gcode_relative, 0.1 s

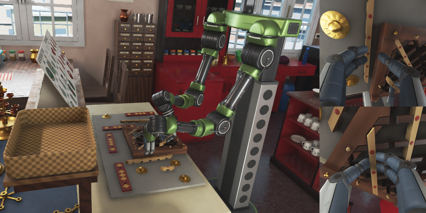R 458 77 73, 7 -9 -99, 71 -70 11, 6, tips 0 -12 144, 12 12 146, -12 11 147. L 598 182 86, 1 -26 -97, 3 -97 26, 19, tips 0 19 145, 12 -18 147, -12 -17 146. Base. Camera 961 1331 808, -31 -87 -37, -95 31 8

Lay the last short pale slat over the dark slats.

T1 G91 G1 X0.0 Y-0.1 Z-2.9 A0.0 B0.0 C0.0 S0.0
T2 G91 G1 X0.0 Y0.0 Z0.0 A0.0 B0.0 C0.0 S19.2
